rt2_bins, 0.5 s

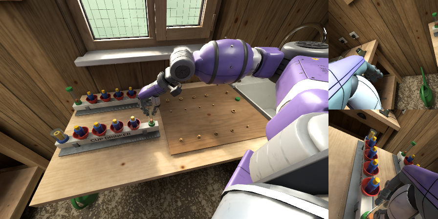R 427 -248 137, -1 0 -100, 83 56 0, 10, tips 16 35 125, 24 57 126, 6 63 126, -10 43 56. L 400 360 341, 0 0 -100, -100 0 0, 96, tips 15 12 123, 21 -106 124, 4 -106 125, -13 -107 122. Base. Head -44 44. Camera 148 -57 472, 52 -50 -70, -69 -72 0

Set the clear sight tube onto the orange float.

0 128 128 128 128 128 128 255 128 128 128 128 130 129 128 128 128 128 128 128 128 128 128 128 128 128 0 128 128 128 128 128 128 128 128 128 128 128 128 128 128 128 128 128
